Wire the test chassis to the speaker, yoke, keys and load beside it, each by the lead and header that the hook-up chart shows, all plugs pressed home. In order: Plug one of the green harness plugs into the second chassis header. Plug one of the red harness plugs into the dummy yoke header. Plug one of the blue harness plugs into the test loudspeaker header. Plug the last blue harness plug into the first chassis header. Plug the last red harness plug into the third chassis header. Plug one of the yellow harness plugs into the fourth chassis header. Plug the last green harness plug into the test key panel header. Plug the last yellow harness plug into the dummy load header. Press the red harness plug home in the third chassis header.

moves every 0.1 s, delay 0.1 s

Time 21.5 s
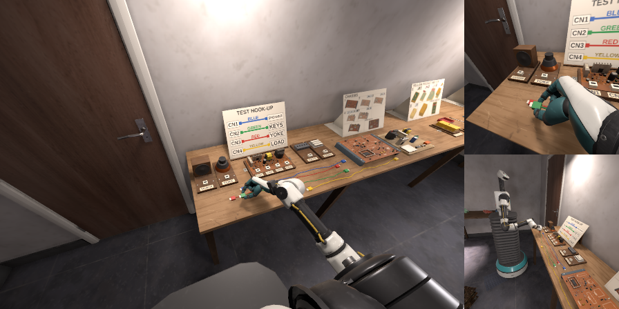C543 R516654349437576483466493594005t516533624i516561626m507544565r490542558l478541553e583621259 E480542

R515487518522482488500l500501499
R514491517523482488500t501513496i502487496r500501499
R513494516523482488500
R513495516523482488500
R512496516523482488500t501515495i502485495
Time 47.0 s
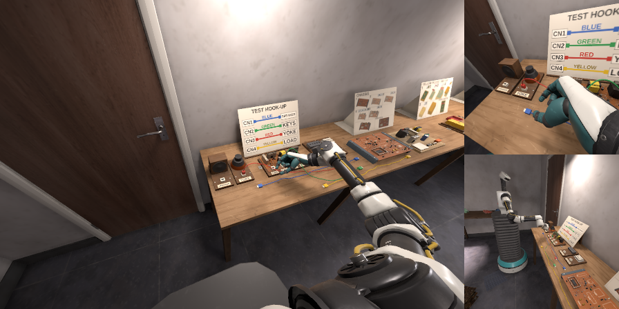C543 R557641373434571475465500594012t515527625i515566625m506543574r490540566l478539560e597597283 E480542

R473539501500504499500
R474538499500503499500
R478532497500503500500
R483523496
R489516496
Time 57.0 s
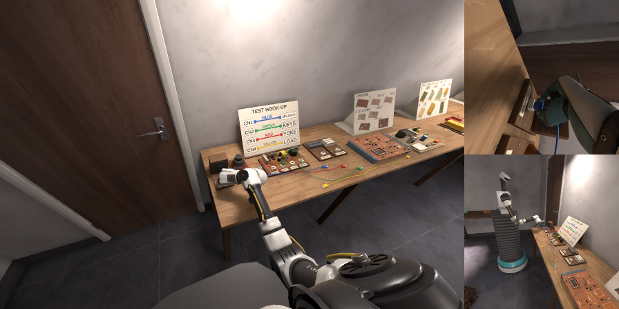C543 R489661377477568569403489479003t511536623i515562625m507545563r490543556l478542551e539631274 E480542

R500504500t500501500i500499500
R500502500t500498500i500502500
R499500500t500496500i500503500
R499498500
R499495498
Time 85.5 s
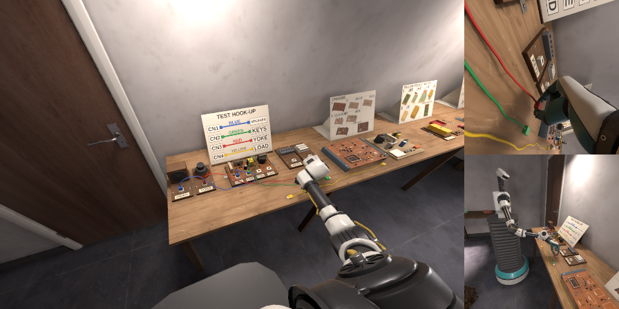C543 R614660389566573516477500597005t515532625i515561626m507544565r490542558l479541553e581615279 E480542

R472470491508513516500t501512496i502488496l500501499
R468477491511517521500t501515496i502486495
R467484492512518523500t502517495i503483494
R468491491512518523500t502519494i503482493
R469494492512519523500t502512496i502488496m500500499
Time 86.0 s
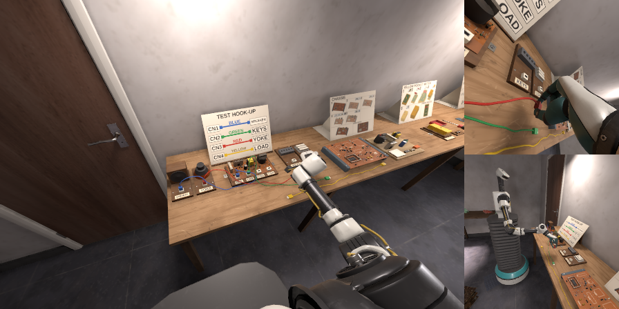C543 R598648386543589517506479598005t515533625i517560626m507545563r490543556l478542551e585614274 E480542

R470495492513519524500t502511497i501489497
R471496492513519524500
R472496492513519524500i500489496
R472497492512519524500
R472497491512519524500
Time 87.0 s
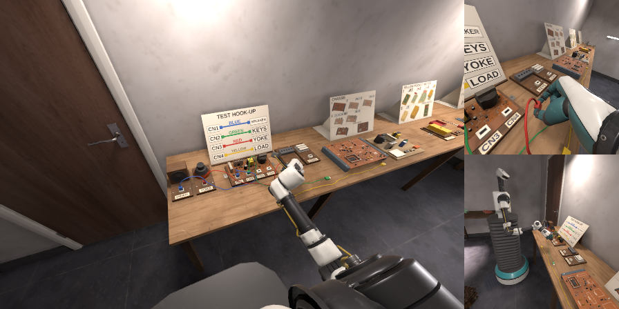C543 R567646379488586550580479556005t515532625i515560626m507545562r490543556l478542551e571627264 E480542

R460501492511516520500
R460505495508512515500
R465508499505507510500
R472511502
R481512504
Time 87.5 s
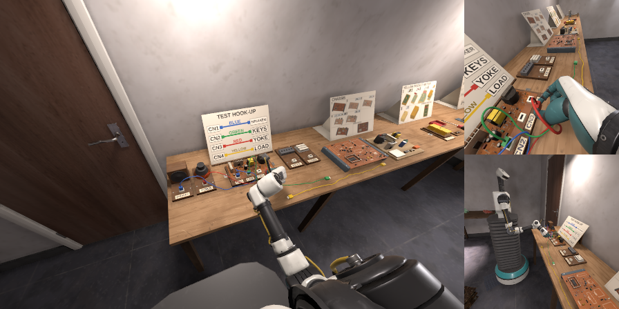C543 R547648377478570568595500531005t515532625i515560626m507545562r490543556l478542551e549634260 E480542

R491510504
R497506503
R499502501
hold
hold
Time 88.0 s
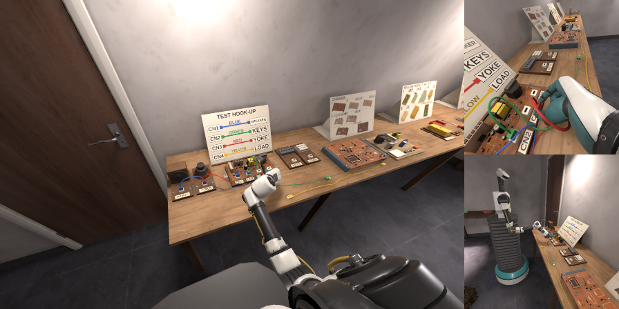C543 R543652379477570568595500531005t515532625i515560626m507545562r490543556l478542551e543634261 E480542

R497499504
R496499509
R494499515
R493500517501501500500
R493501518
R494503516
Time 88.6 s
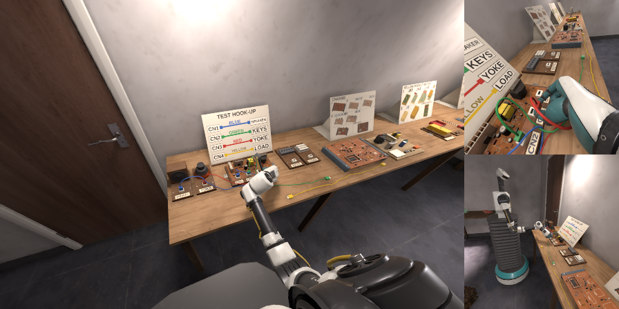C543 R541653385477569569595500531005t515532625i515560626m507545562r490543556l478542551e541633266 E480542

R495504511
R497505505
R499504501
R499502500
hold
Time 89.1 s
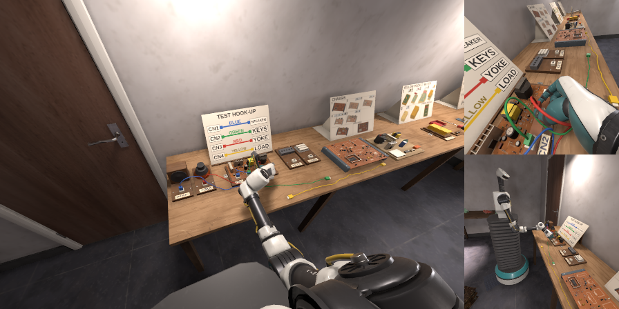C543 R539656390478569569595500531005t515532625i515560626m507545562r490543556l478542551e538632270 E480542

hold
hold
R500500499
R500501498
R500502498
R499502499500499499500
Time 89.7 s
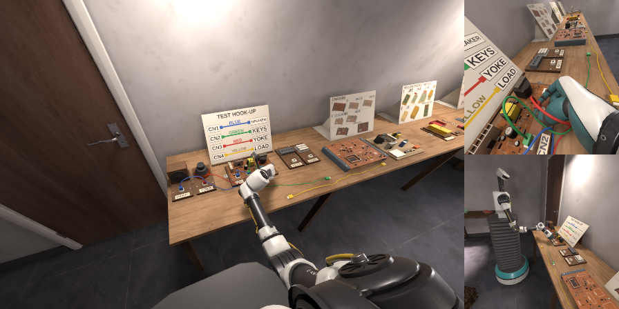C543 R540657390478569569595500531005t515532625i515560626m507545562r490543556l478542551e538632270 E480542

R499503499
R499502499501499499500
hold
R500501499t500513496i502486496
Rt501515495i503484494
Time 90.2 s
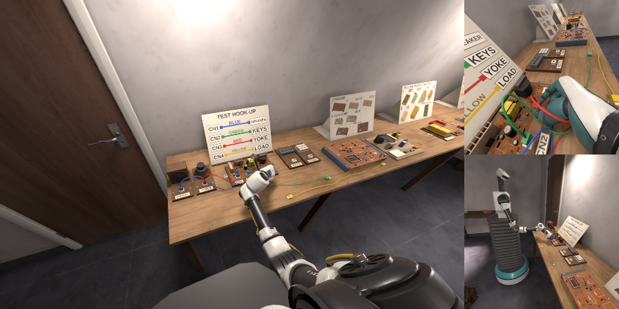C543 R539658390478568569595499532005t516532625i515560626m507545562r490543556l478542551e539632270 E480542

Rt501517494i503482493
Rt501519493i504480492
R499501499t502522492i504478491
R499503499500499499500t501521493
R499505499500498498500i501479492
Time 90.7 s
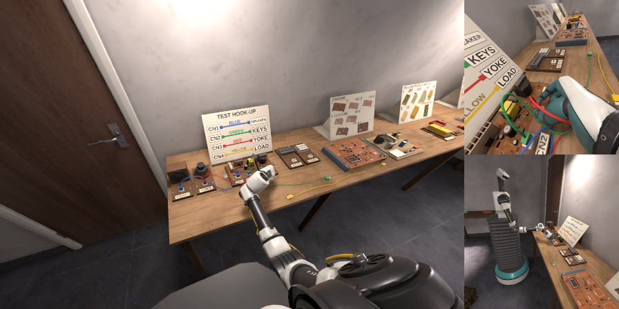C543 R539658390478568569595499532005t516533624i520559626m507545562r490543556l478542551e539632270 E480542

R500506499500498498500
R500507499500499498500
hold
hold
R499509499499499499500t501523492i502476490m500500501
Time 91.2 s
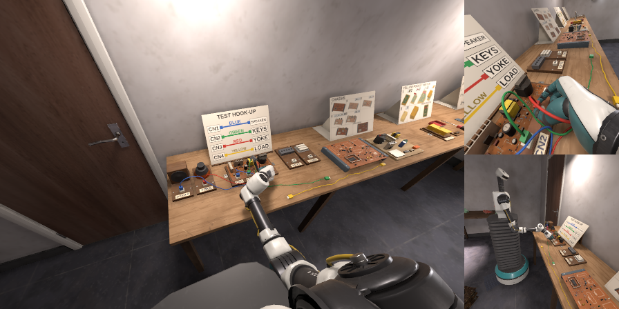C543 R539658391478568570594495534005t516533624i518560626m507545562r490543556l478542551e539632270 E480542

R499510498t502529488i503471486
R499512498499499499500t502530487i503470485
R499513499498499499500
R499514499498499499500
R499514499
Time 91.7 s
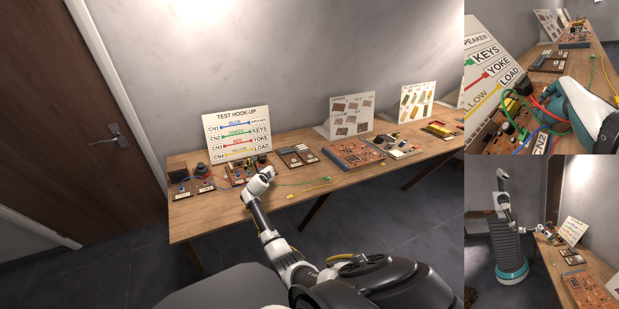C543 R539659391478568570593494536004t518533624i517560626m507545563r490543556l478542551e540632270 E480542

hold
hold
R499507499t500528488
R499505499t499521492i503477490m500500502r500499502l501499501
R499503499t498506498i500493497m500497505r500497504l501499502
R499501499t497495500i499504499m499499509r500498508l501498507
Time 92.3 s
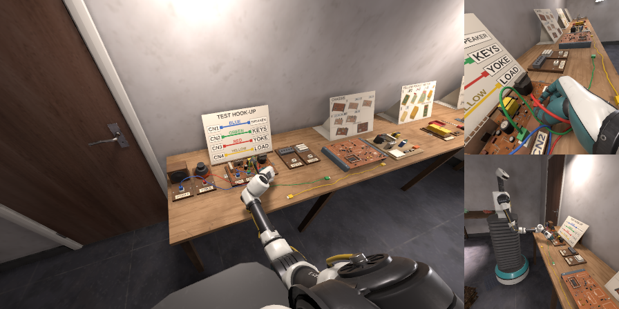C543 R539660390477568570593493536004t518534624i517560626m507545563r490543557l478542551e540632269 E480542

Rt496493500i498506499
R500499498m500501505r500500505
R501494494t498495500i499504500l500499502
R503490488t500499500i500501500m500500502r500500502
R506488484l500500501
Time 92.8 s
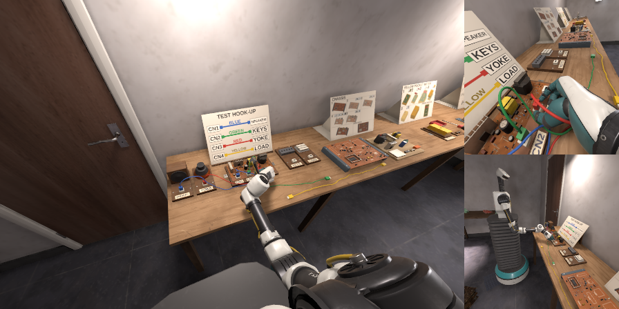C543 R539660389477569569593494536013t515527624i515567625m506544573r490540565l479539558e540633267 E480542

R510488485499500499500i500499500l500500501
R518489493494497499500
R526491502487494498500
R533491507480489498500
R536490506475485498500
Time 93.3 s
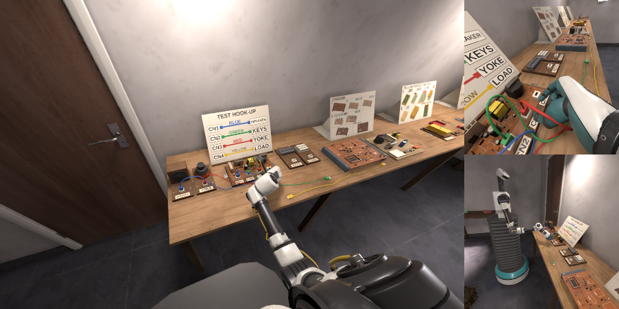C543 R547656384476575562591496540013t515527624i515566625m506544574r490541566l478539560e548633266 E480542

R535487502474482499500
R531486498476480501500
R528486493478479503500
R526486491481477505500
R524487489484476508500
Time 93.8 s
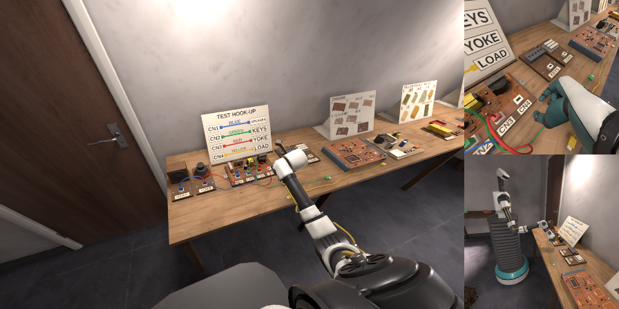C543 R564651383463592516574519564013t515527624i515566625m506544574r490541566l478539560e573620279 E480542

R523489488487476510500
R523492485491475511500
R521496482495475513500
R519501479500476514500
R517505477504477515500
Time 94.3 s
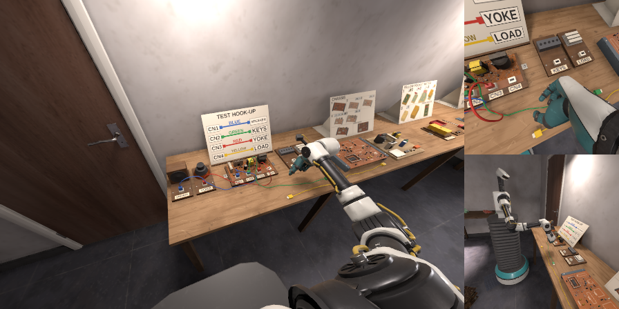C543 R574647375451585480540542582013t515527624i515566625m506544574r490541566l478539560e594601282 E480542

R515508475508479516500
R513511474512480516500
R509517473516481516500
R504522474519484515500
R496525480519487513500
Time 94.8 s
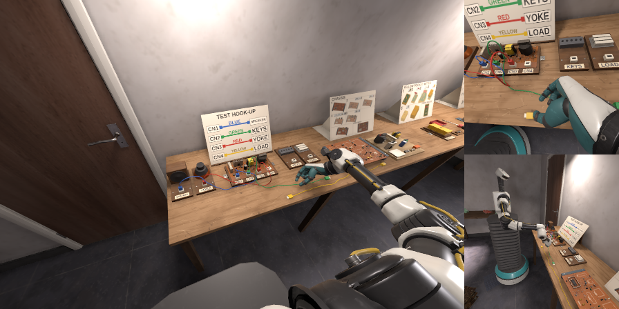C543 R582652362440573468488531594013t515527624i515566625m506544574r490541566l478539560e606588276 E480542

R490524487518490510500
R487520492514493507500
R490515495509496504500
R494507497505498502500
R497501499
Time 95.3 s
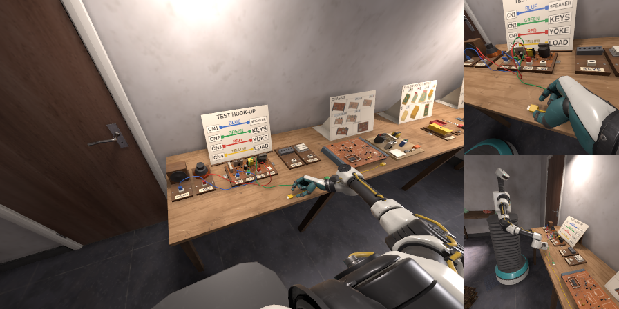C543 R578664356433571477470502595013t515527624i515566625m506544574r490541566l478539560e603595274 E480542

hold
hold
hold
R496502498
R492505498
R492507498500499500500
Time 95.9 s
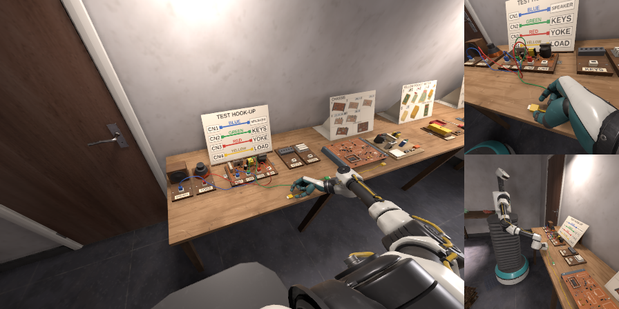C543 R577665355433571478469500595013t515527624i515566625m506544574r490541566l478539560e602596274 E480542

R495506499
R498504499
R499502499
hold
hold
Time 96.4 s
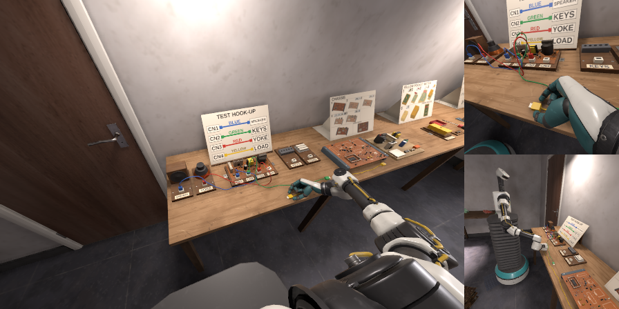C543 R576668355433571478468500595013t515527624i515566625m506544574r490541566l478539560e600599274 E480542

hold
Rt500504500i500497500
hold
Ri500496500
Rt500503500i500496500
Rt500503500i500496500
